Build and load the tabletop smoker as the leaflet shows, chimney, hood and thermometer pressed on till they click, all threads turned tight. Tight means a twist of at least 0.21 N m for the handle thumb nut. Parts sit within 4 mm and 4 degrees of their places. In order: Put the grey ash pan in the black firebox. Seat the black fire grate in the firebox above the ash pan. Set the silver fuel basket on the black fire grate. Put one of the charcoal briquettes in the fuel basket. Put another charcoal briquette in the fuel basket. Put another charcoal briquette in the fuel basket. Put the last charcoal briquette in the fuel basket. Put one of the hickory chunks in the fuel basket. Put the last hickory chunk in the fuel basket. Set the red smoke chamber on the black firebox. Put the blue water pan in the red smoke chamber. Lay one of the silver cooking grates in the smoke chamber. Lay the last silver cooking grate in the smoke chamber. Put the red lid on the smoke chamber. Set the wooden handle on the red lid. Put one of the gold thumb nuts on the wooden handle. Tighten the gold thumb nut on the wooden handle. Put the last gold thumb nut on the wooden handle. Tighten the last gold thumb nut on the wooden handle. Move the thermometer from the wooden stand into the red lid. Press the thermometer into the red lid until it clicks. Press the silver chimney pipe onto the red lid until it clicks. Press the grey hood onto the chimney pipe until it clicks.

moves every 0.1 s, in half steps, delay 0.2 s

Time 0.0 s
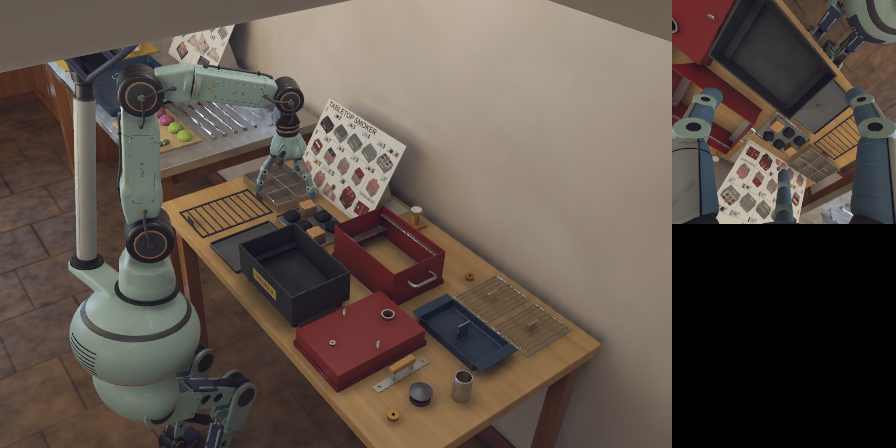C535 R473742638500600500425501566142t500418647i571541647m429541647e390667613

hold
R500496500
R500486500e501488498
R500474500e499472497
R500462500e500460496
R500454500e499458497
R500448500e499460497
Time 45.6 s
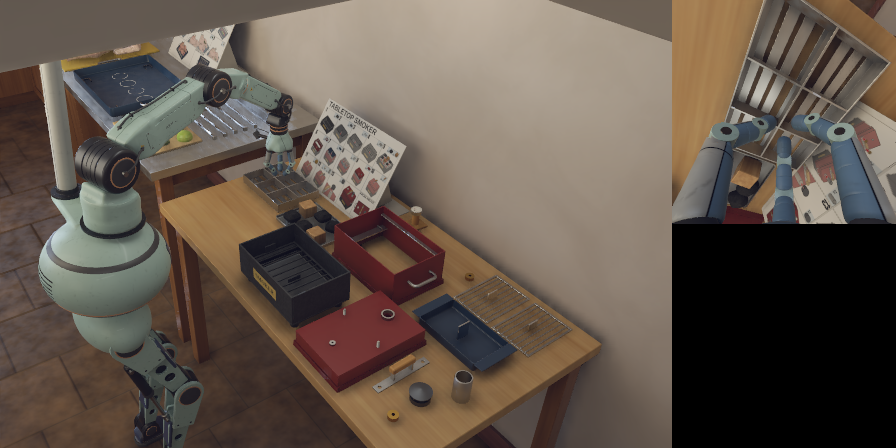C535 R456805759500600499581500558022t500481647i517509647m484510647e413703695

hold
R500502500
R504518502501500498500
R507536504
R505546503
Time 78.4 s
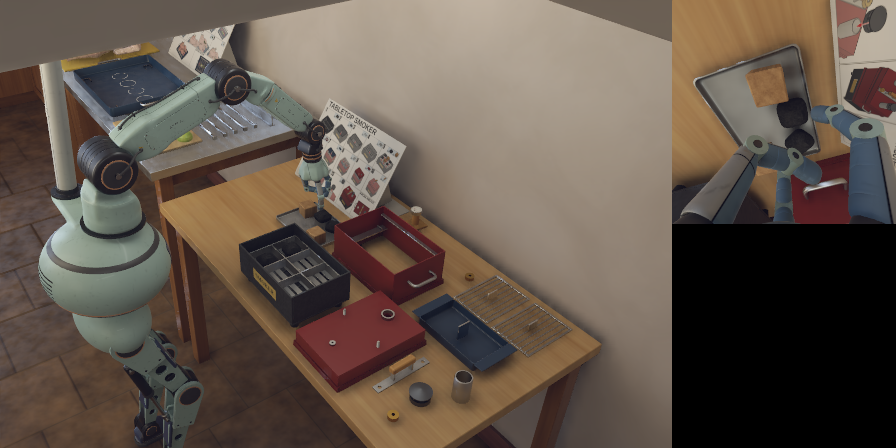C535 R489805712508600499598491480061t500528602i538522646m461522646e430687673

hold
hold
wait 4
R500522500498500499500
R503544499
R502556501
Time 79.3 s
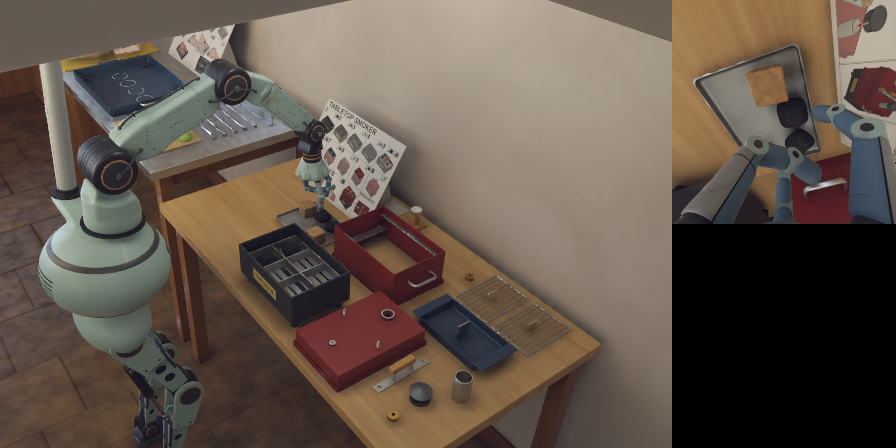C535 R489805712509600499598491480062t500528602i538522646m461522646e430688673

R502554501
R500544500
R500530500
R500514500
hold
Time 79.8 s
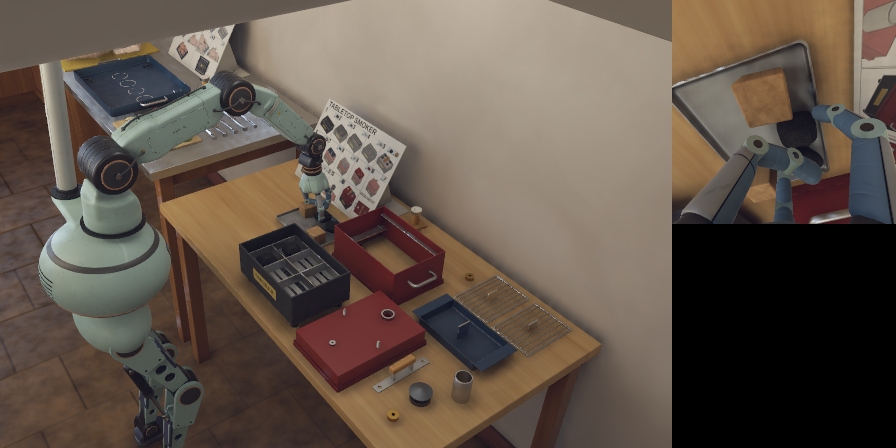C535 R489818712509600498598491480062t500528602i538522646m461522646e432698675

hold
Ri495497501m505497501
hold
Ri495497500m505497500
Ri494497499m506497499
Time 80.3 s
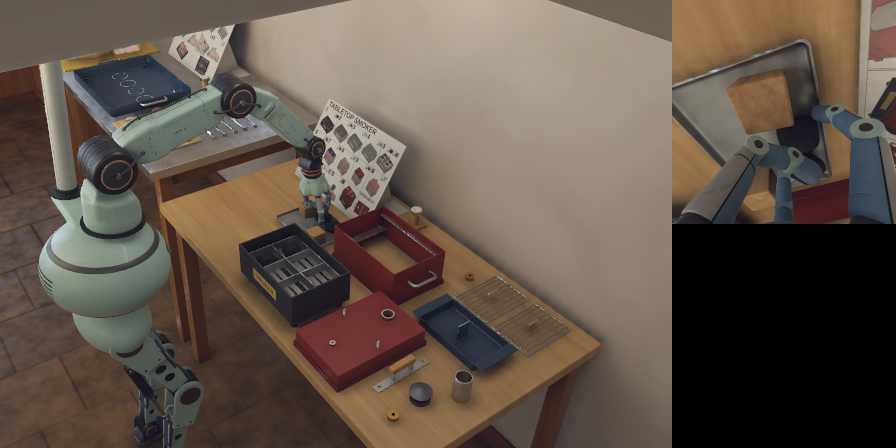C535 R489819712509600498598491480058t500528602i536520647m464521647e432698675

Ri493497499m508497499
Ri492498499m508498499
Ri491499499m509499499
Rm510500499
Ri490501498m510501498
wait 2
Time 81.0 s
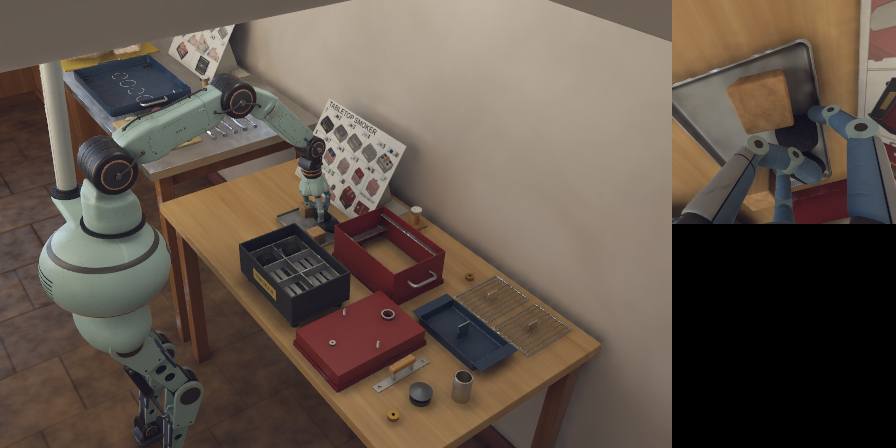C535 R489819712509600498598491480056t500528602i535519647m465519647e432698675

hold
R500486500
R501468498
R501438494
R499418486
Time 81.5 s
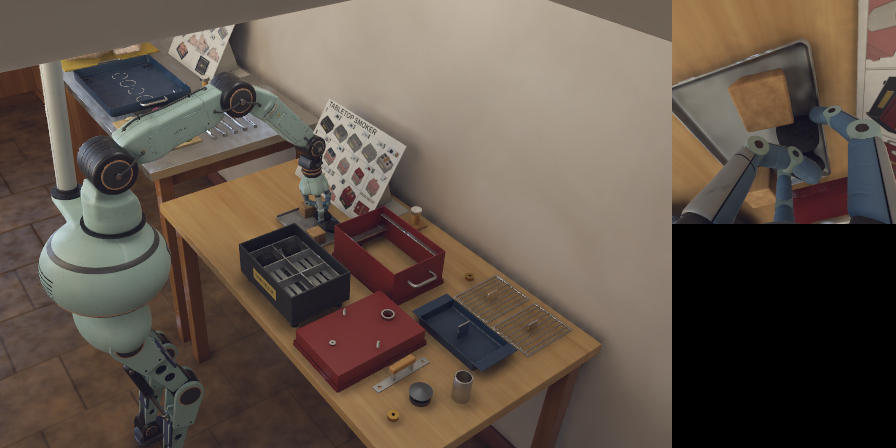C535 R489816712509600498598491480057t500528602i535521647m465520647e432695674

R498404465
R500404441
R500422416
R499442395
R500462386499498502500
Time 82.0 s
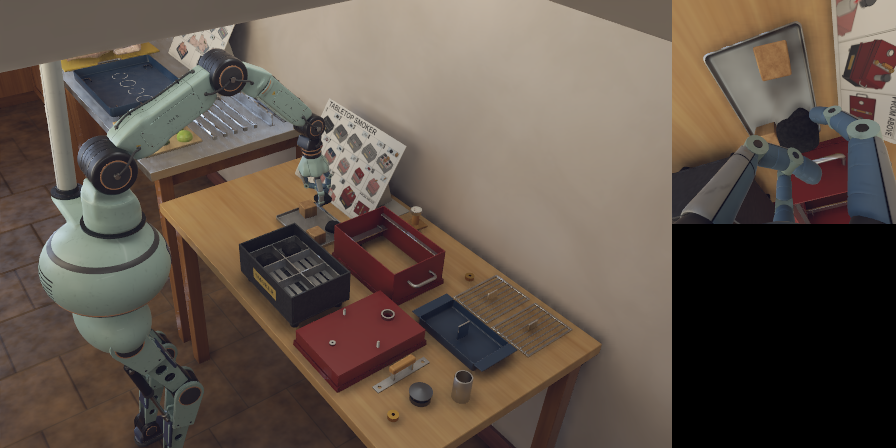C535 R489793700510600498598490480057t500528602i535521647m465521647e428674665

R501472380
R501478380497498501500
R501478380
R501478380500498500500
R499478379
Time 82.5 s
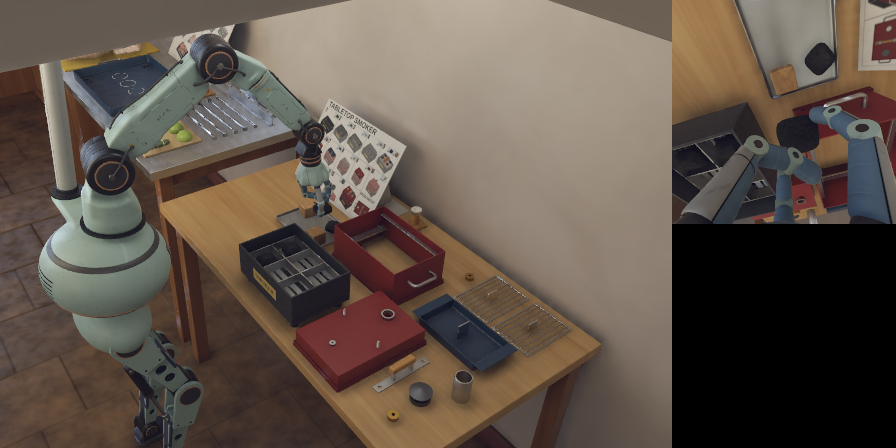C535 R489785669509600498598491482057t500528602i535521647m465521647e426661648

R499480384499498502500
R500480382497498501500
R500478382
R501480380497498501500
R500490382
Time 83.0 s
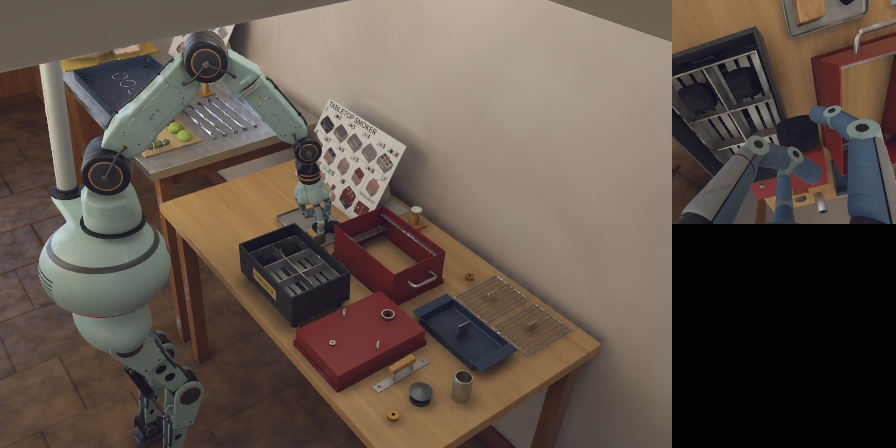C535 R490779636509600499598491484057t500528602i535521647m465521647e424653631

R499506395500498500500
R499530429
R501546469
R502534492
R500512500
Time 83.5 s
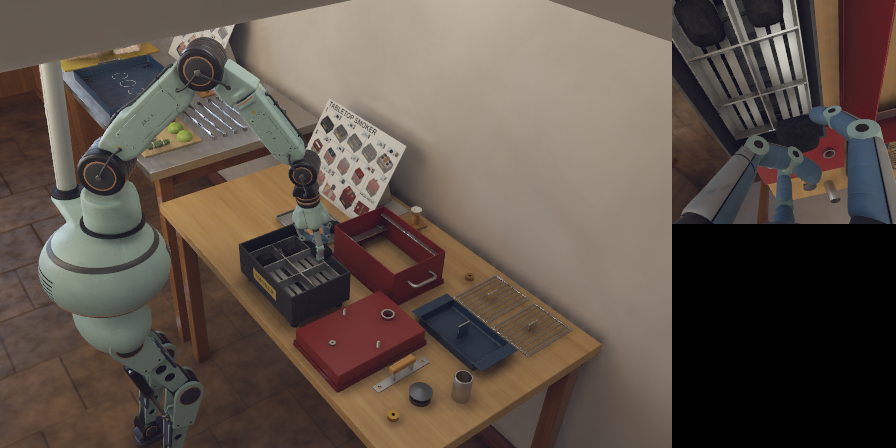C535 R490783614509600499598491485057t500528602i535521647m465521647e427655620

hold
hold
R499524502497498501500
R498550504496496500500
R498568504
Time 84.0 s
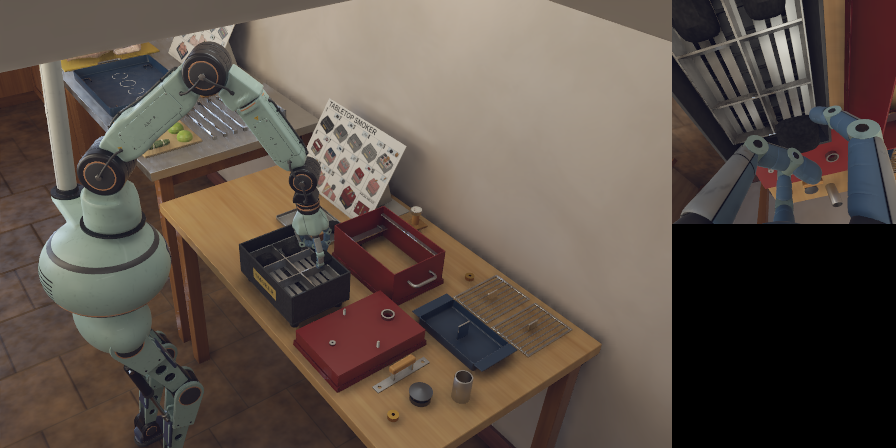C535 R490789614509600498599491486057t500528602i535521647m465521647e429657621

R499568502
R500552500498500499500
R500534500
R500516500
R498504499
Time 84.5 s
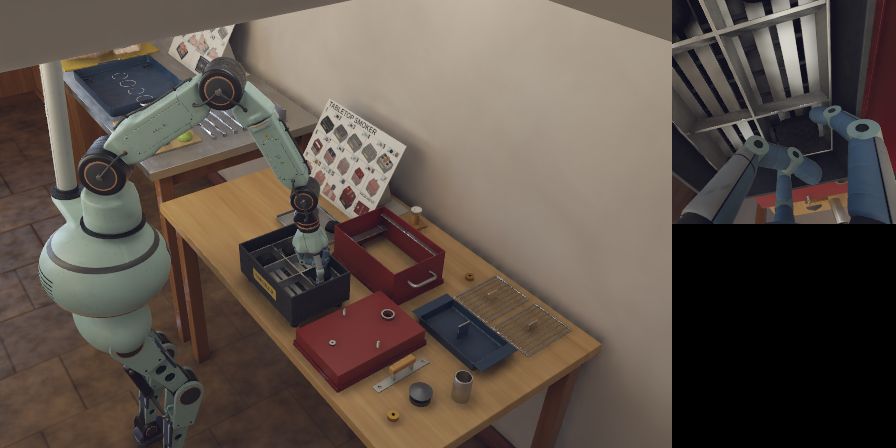C535 R490802614509600496599490487057t500528602i535521647m465520647e437666621

Ri493499499m505500499
hold
Ri502501500m498501500
Ri503502500m497502500
Ri504503500m496503500
Rm495504501
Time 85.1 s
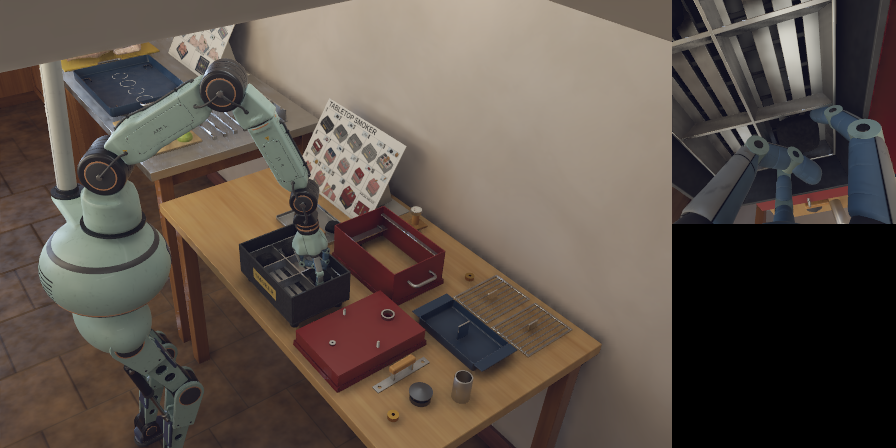C535 R489802614509599496599490487058t500528602i537522647m465520647e437667621

Rm495505501
Ri502502500
hold
hold
hold
